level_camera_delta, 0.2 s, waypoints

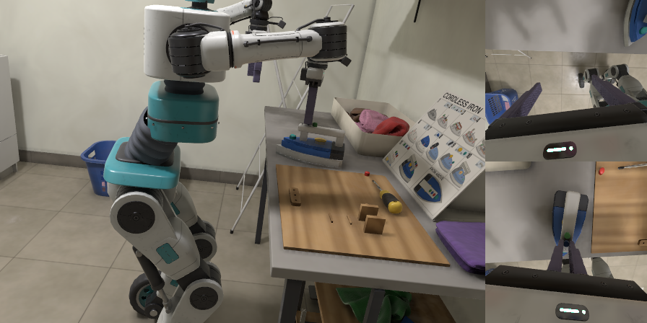R 244 317 1250, 0 100 0, -24 0 -97, 14. L 65 240 1529, 0 100 0, 13 0 -99, 128. Base. Camera 451, 4 36 93, 100 -10 0

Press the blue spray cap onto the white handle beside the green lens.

R500505500500500500486 L500500500 B500500500
